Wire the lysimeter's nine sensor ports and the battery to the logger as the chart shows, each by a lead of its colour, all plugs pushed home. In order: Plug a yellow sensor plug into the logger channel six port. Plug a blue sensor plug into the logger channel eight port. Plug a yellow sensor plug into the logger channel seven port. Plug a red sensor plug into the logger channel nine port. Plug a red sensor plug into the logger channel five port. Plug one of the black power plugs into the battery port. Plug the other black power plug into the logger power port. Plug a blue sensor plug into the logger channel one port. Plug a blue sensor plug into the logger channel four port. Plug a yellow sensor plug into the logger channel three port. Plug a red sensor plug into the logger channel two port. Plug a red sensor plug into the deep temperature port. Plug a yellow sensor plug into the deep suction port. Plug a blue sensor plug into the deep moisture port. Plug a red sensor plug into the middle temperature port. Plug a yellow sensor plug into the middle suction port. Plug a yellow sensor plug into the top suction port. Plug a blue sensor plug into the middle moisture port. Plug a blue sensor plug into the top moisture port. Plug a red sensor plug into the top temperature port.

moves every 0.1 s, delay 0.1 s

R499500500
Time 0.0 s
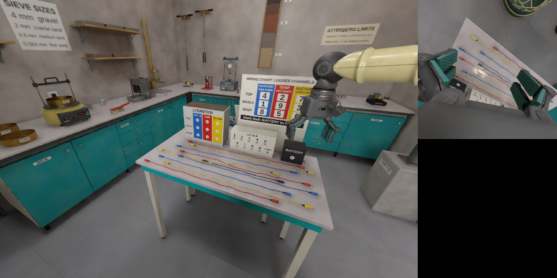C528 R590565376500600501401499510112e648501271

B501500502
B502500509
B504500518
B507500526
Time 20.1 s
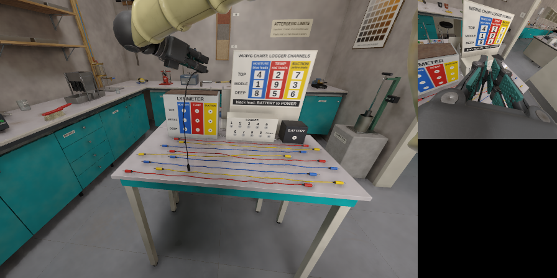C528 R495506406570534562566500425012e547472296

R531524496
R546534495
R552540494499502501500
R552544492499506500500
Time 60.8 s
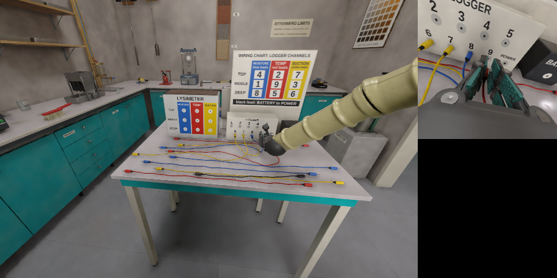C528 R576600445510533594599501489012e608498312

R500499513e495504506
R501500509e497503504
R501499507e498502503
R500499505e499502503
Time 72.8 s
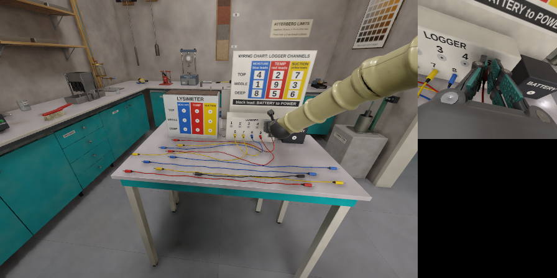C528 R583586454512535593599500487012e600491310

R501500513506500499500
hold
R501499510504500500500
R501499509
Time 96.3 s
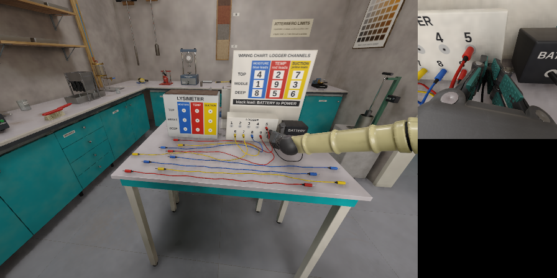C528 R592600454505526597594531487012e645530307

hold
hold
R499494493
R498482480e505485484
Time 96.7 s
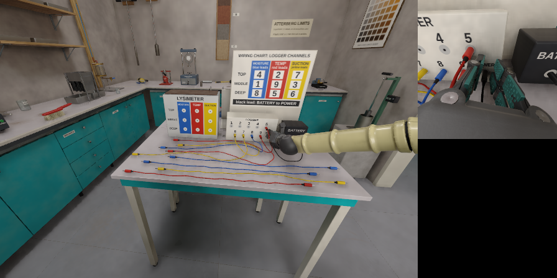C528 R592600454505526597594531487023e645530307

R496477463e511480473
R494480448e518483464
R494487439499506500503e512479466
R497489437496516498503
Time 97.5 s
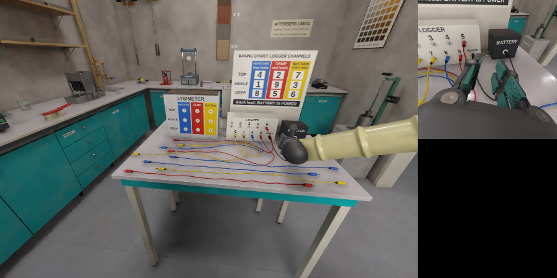C528 R595588414536531588586525456030e646510289

R551499480491535494504e472482514
R552498482492535495500
R555503482492535495500
R556510483492535495500
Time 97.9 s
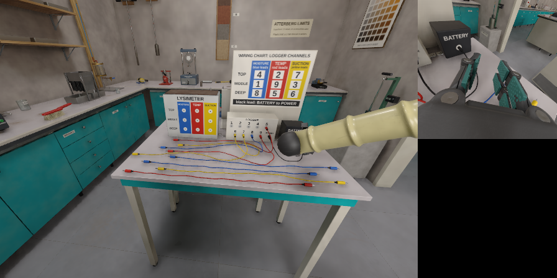C528 R616588403574536556556513418039e637503292

R550518486493530495500
R540524489495521496500
R528523492497513497500
R516517496
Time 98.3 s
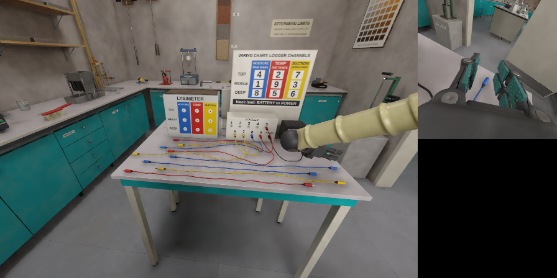C528 R637595397592535518518501402039e634507300

R507509499
R503504499
hold
hold
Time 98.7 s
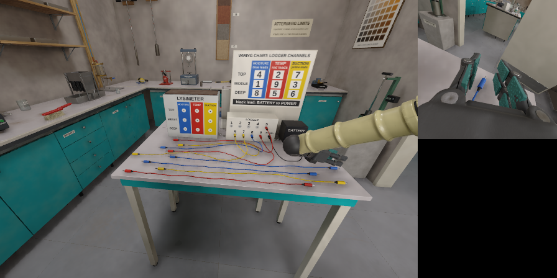C528 R642600396593534512513500401039e635510303

hold
hold
R499510499500500500488
R499519499
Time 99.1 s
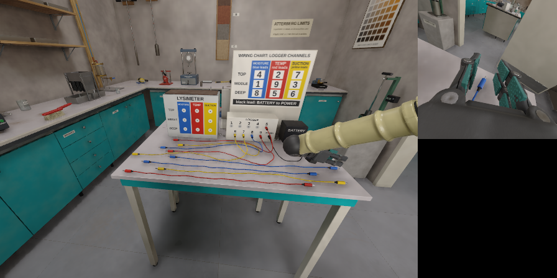C528 R642601396593534512513500401039e635510303

R499521500
R499516500
R499510500
R500505500
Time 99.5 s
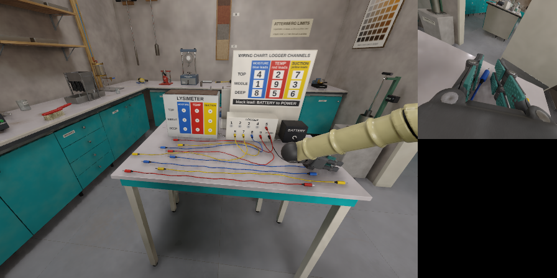C528 R642609396593534512513500401027e634514306

R500503500
hold
hold
R500503500499500501473
hold
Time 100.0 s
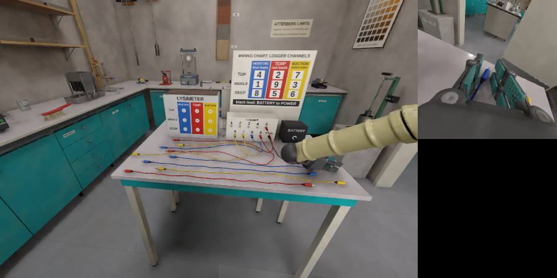C528 R642609396593533513513500401027e634515307

hold
hold
hold
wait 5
R500486497
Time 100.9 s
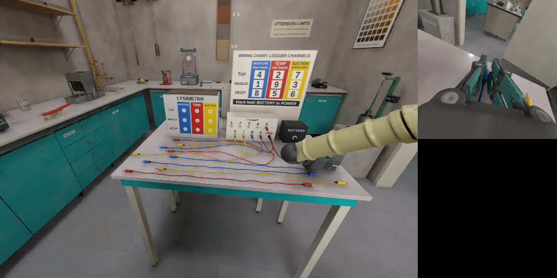C528 R642609396593534513513501401012e634515307

R499469496
R491452498500496500500
R481448502500491500500
R464459509500486500500
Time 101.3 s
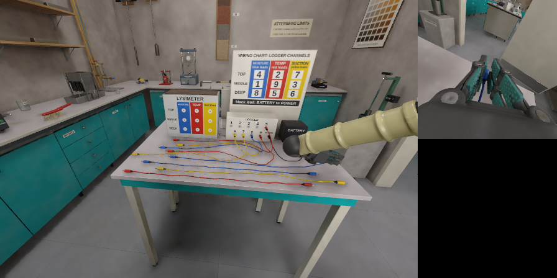C528 R640598395593534515516500401011e635509301

R450475515500483500500
R444488519500481499500
R442494520500480499500
R441497520500478500500
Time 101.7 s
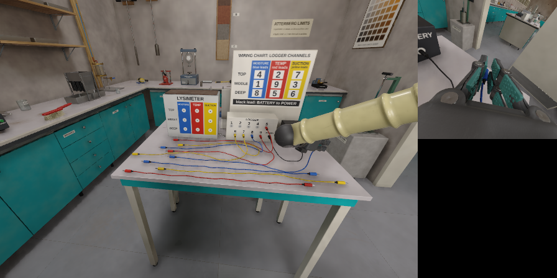C528 R621585401587534536539500408011e630500297

R440497521500476501500e487492504
R440497521500476501500
R440497520500475500500
R439498521501475500500
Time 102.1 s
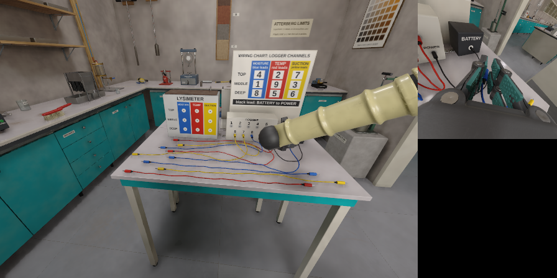C528 R595583410570534563567500426011e623497300

R439498521500476501500
R439497520500476501500
R440496520500477500500e491501508
R440498520500478501500e488502511
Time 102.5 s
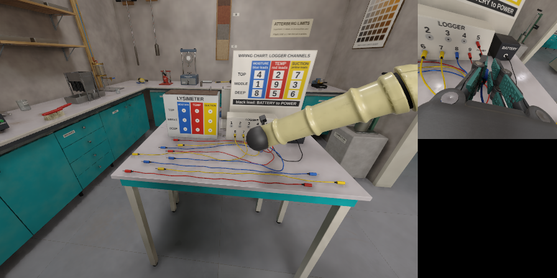C528 R569582419544534583588500453011e619497304

R440499522500479501500e488505514
R444503527500481500500e486510520
R450508532501484500500e484514525
R461512533501490501500e481516526
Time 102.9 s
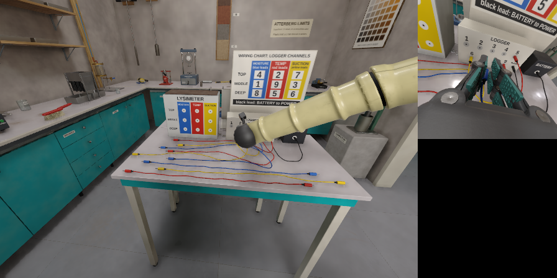C528 R544581428518534592598499481012e612499310

R472512530500495501500
R486510521
R497508513
R502504507
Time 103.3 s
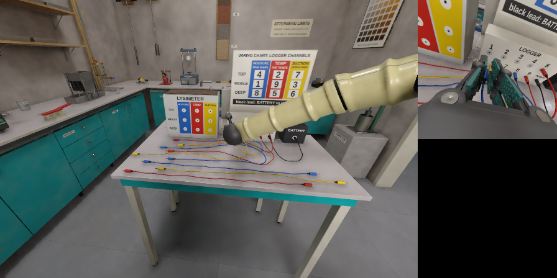C528 R531585440510534594599500490012e604504320

R501502503
hold
hold
R501500500
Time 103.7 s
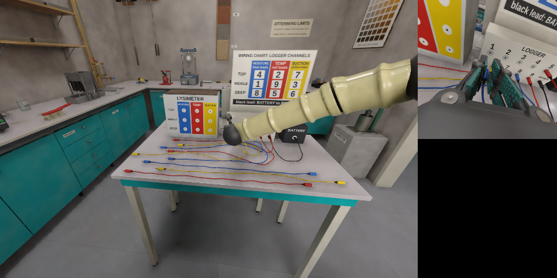C528 R531587442509533594600500490012e604505321

hold
hold
hold
hold
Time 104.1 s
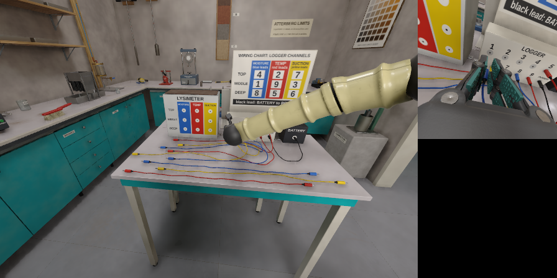C528 R532587442509533594600500490012e604506321

hold
hold
R501499511
R503498522
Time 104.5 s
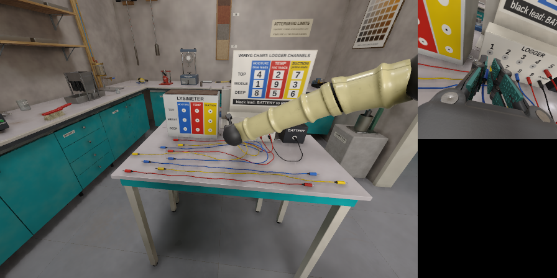C528 R532587442509533594600500490012e604506321

R504498527
R504498524
R503498519
R501499514
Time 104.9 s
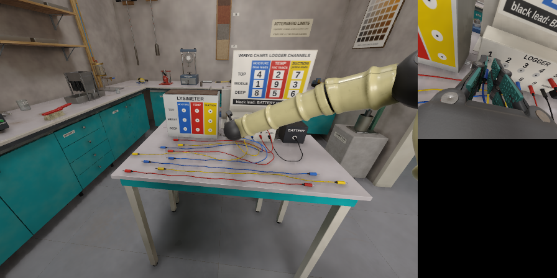C528 R533586453509534594599500490012e602508324

R500500509
R500500506
R500500505e497500502
R501500504501500500500e497500502
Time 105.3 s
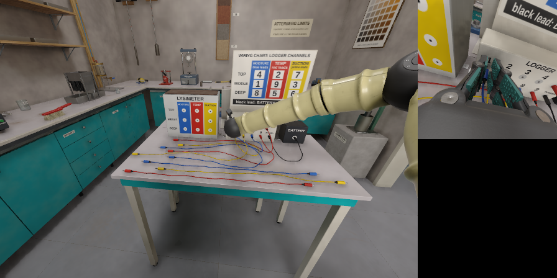C528 R534586457509533594600500490012e601510326

R500500503
hold
hold
hold
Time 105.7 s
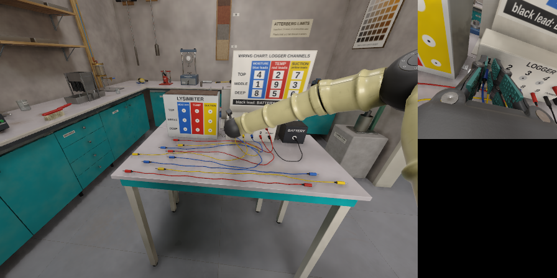C528 R534586458509533594599500490012e600510327

hold
hold
R501500506
R501500511501500500500
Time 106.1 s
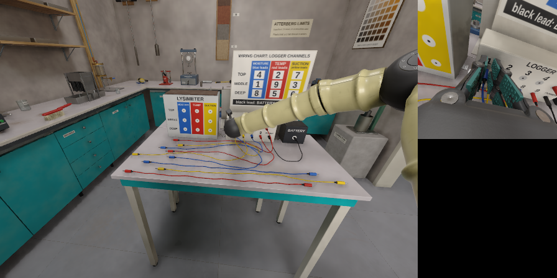C528 R534586458510533594599500490011e600510327

R502500513502500500500
R502500513503500500500
R502500511503500500500
R502500509504500500500
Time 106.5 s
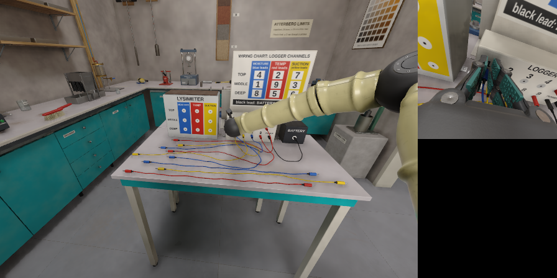C528 R534586461510533594599500490012e599511328

R500499504503500500500
R499499500501499500500
R499499499500499500500
hold
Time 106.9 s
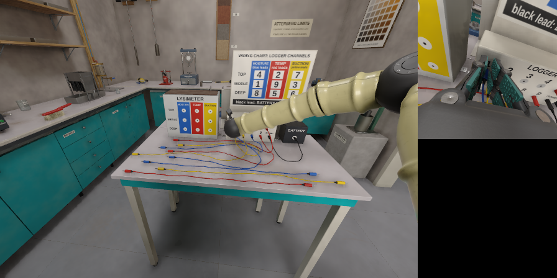C528 R534586461510531594599500490011e600512328

hold
R499499499500500500512
hold
hold
hold
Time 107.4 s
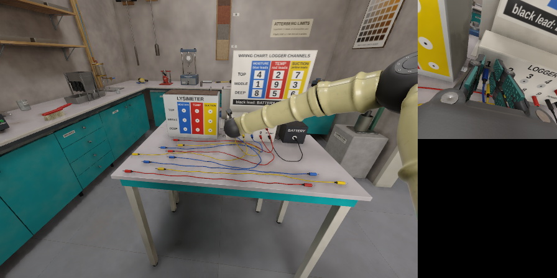C528 R534586460510532594599500490024e600512328

R500497498
R498486489500501500500
R500475478500503500500
R515478465500509500500
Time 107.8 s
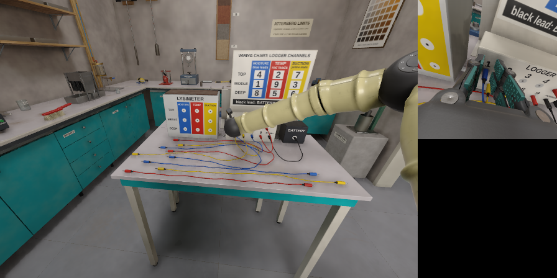C528 R534584458510532594599500489024e600510326

R532489457500516500504e506476477
R544499456499521500500e504480480
R549502458499524500504e504485484
R551504458499526500500e503488487
